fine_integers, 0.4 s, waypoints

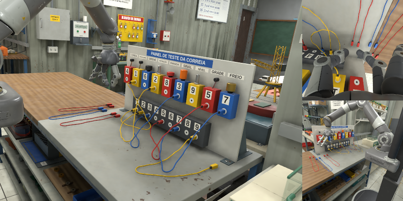R 650 239 198, 9 -2 -100, -13 99 -3, 21, tips 0 -23 175, 30 122 159, 0 21 178, -30 125 157. Base. Camera -18 -828 467, 65 71 -27, 75 -65 9
65013,23868,19795,-2069,30434,-362,2120,0,-2324,17542,3034,12211,15932,0,2126,17766,-3034,12463,15676,0,0,0

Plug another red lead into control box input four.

67731,25484,10795,-2083,30398,-324,2181,0,-2369,17556,3034,12535,15616,0,2021,17659,-3034,12399,15715,12,0,-2
